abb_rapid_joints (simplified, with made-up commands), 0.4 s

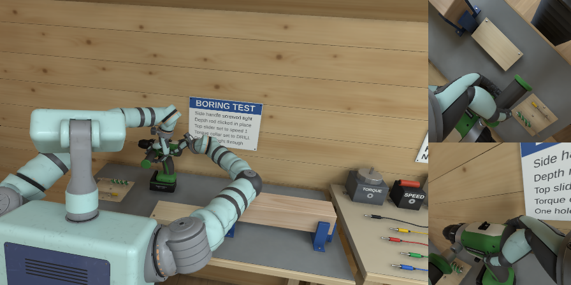R joints 93 50 -69 73 -75 32 -144, 688 -22 217, -9 85 -52, 99 11 1, 53, tips 15 9 104, 18 75 105, 5 74 105. L joints 136 14 -126 44 -76 110 99, 576 40 229, -3 79 -61, -7 61 79, 32, tips 10 -17 104, 13 -61 105, 2 -62 105. Torso joints 170. Base. Camera -345 -344 776, 89 12 -43, 16 -99 5
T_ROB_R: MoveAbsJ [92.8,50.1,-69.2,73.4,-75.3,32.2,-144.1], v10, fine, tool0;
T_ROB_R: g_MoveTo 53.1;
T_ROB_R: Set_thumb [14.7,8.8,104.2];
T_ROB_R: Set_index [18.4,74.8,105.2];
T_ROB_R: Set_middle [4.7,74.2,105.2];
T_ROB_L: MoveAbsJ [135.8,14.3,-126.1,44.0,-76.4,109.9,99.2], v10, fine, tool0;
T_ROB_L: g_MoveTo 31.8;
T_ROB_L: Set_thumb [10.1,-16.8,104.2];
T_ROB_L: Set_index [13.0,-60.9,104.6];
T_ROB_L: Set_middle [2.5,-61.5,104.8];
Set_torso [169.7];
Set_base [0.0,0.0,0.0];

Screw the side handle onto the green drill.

T_ROB_R: MoveAbsJ [92.3,50.0,-68.6,72.8,-74.5,33.4,-146.2], v10, fine, tool0;
T_ROB_R: g_MoveTo 37.8;
T_ROB_R: Set_thumb [11.1,43.8,94.2];
T_ROB_R: Set_index [17.2,48.3,101.5];
T_ROB_R: Set_middle [4.7,58.1,102.3];
T_ROB_L: MoveAbsJ [128.7,41.8,-104.1,70.5,-66.8,78.6,116.3], v300, fine, tool0;
T_ROB_L: g_MoveTo 39.1;
T_ROB_L: Set_thumb [12.3,-13.5,104.3];
T_ROB_L: Set_index [16.5,-65.0,104.8];
T_ROB_L: Set_middle [3.5,-65.2,104.8];
Set_base [0.0,-0.2,0.0];
